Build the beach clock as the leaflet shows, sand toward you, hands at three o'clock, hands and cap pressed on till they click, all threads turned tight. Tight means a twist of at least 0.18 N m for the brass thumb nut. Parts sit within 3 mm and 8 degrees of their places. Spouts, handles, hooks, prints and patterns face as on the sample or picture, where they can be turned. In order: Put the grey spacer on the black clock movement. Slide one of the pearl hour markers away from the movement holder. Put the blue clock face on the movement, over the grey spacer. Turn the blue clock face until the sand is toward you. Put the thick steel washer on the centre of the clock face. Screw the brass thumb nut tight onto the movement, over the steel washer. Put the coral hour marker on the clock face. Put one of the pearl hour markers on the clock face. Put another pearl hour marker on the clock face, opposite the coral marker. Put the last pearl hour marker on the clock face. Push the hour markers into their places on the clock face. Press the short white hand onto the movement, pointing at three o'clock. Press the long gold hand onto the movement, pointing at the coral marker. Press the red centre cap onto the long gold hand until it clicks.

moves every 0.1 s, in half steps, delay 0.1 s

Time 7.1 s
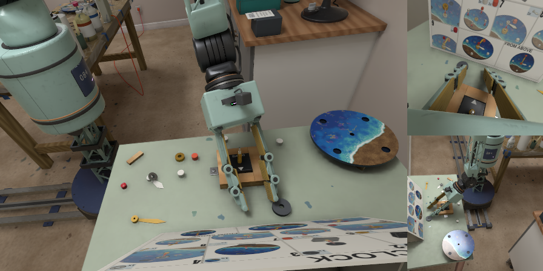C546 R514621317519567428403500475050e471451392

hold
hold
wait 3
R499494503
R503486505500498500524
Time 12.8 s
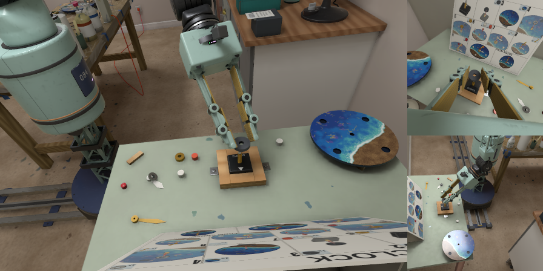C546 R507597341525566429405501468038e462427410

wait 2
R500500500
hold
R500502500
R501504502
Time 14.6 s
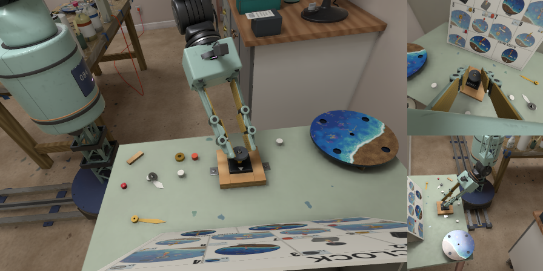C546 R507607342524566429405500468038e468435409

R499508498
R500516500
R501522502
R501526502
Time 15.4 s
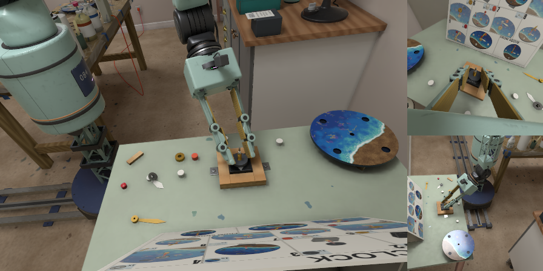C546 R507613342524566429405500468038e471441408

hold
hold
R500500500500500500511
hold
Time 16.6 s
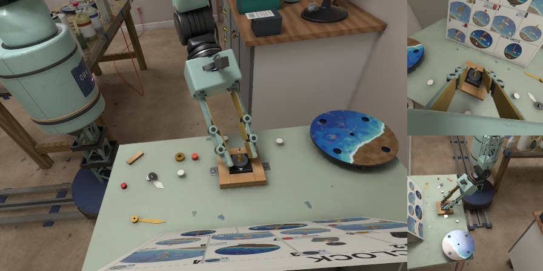C546 R507614342524566429405500468049e472441408

R492478521502498499500
R487472538502498499500
R483470557503496501500
R478472573503494501500
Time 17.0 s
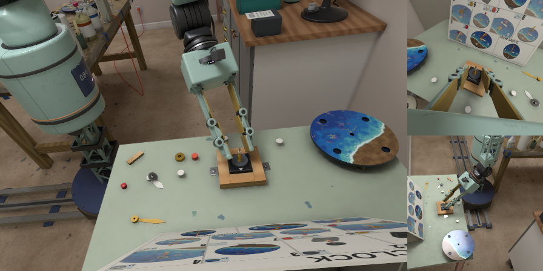C546 R505610346525566430406501467036e470437411

R474482585504492502500
R471496589504492502500
R477508579505494504500
R482512564505496504500
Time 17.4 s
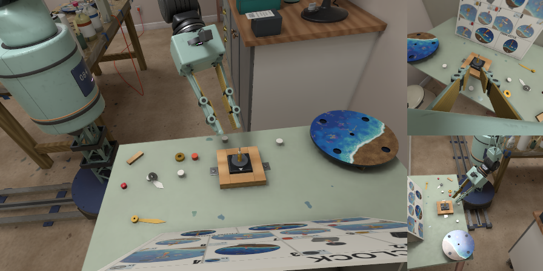C546 R500606363529568433408501462033e469431422

R490514541
R493514523502498503500
R496510509
R499504503
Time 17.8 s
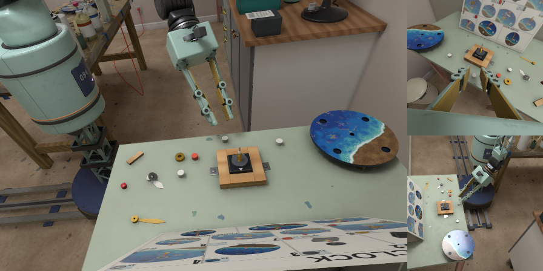C546 R498609373529570434409500459033e471432428

hold
hold
R502504496
R503510493502500499500
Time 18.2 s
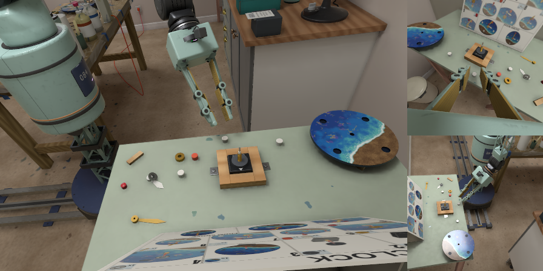C546 R497609373529570435409500459033e472432428

R503520489
R503528486
R507534484
R509536483
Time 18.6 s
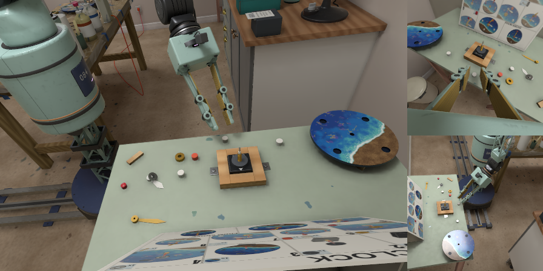C546 R498612371529570435409500459033e473435426

R507530484
R505524488
R503514493
R501508497
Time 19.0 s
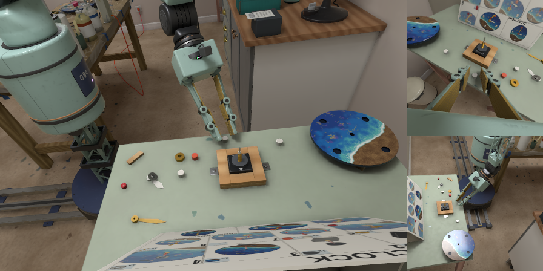C546 R500619368529570435409500459033e477441422

hold
hold
R500500500
R500500500500500500480
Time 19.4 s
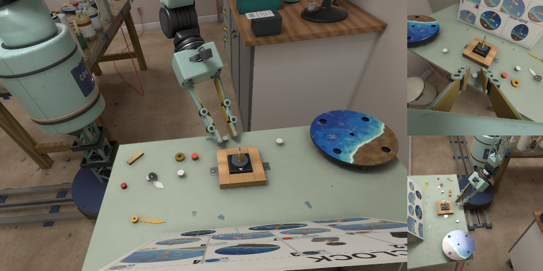C546 R500620367529570435409500459033e477443422

hold
hold
hold
hold
hold
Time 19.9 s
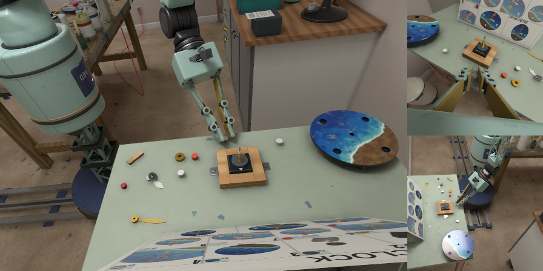C546 R500620367529570435409500459016e477443422

R500500500500500500496
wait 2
R495496499500502500500
R486490499500506500500
R469490500500510500500
R455494499500514500500
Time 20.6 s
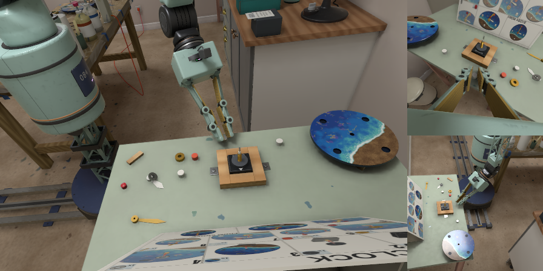C546 R499619367528570435408501461016e477442422

R452502498500516500500
R457506498499516503500
R472508500499512503500
R488508500
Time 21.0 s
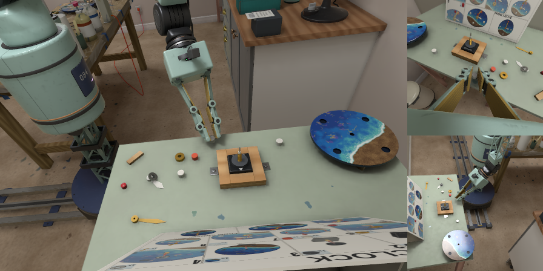C546 R490619367522571433405501470016e477441422

R497504499
hold
hold
hold
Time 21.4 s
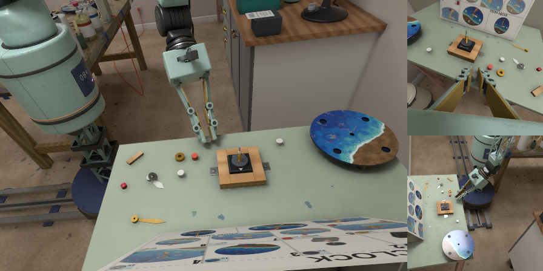C546 R488620367520571432404500472016e477442423

R500500500500500500513
hold
hold
hold
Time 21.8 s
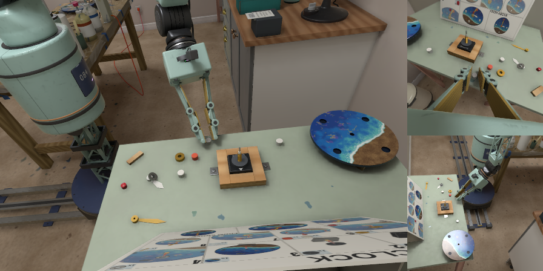C546 R488620367520571432404500472028e477442423

hold
hold
R502494503
R506486506500500500540
R520476514496502498500
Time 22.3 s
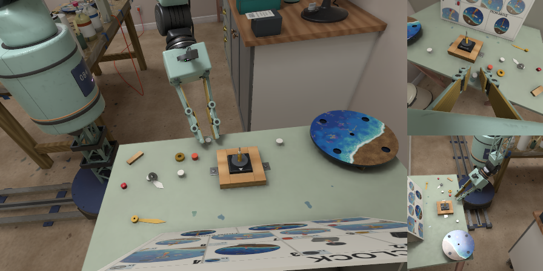C546 R488620367520571432404500472029e477442423

R537470520494502494500
R562470530494504490500
R583472530492506486500
R600482531493508483500
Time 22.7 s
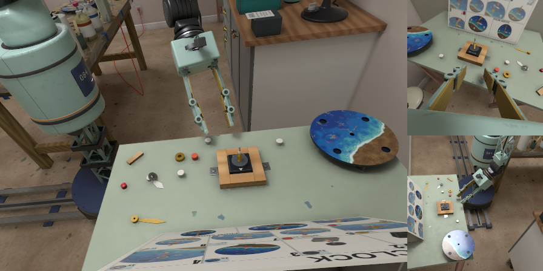C546 R497613372522567429403505474065e477438430

R607490532492510482500
R609494531492510479500
R612498531492510479500
R610500528494510478500
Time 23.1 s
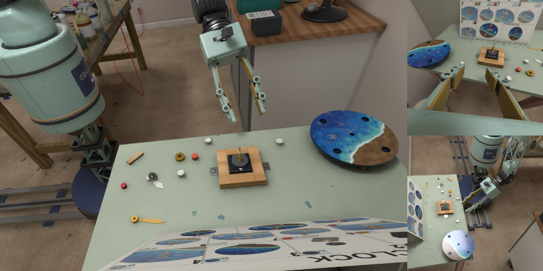C546 R520611378524561424403516482069e481442443

R610500528496510477500
R610500528497510476500
R611500527497510476500
R611500527499512475500
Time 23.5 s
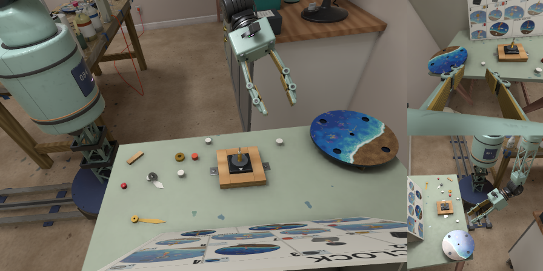C546 R543611384524555420405529491069e486451452

R609500526499512475500
R597498526500510477500
R585498522501508478500
R560496515501504483500
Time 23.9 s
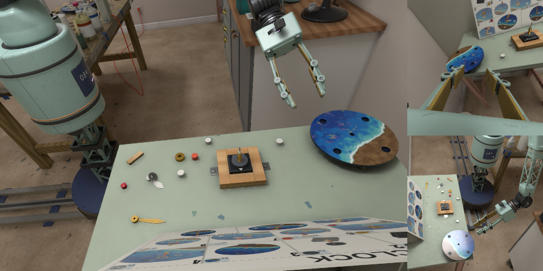C546 R564611390523552417410543502069e491461458

R538498510500500488500
R517500501500498493500
R506500499
hold
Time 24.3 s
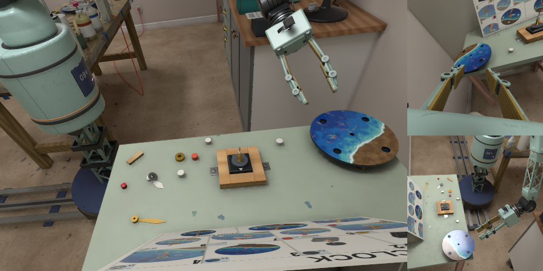C546 R571611392524551417413549504069e493465461

hold
R499502498500500496500
R501504497498504492460
R501506497496508486460
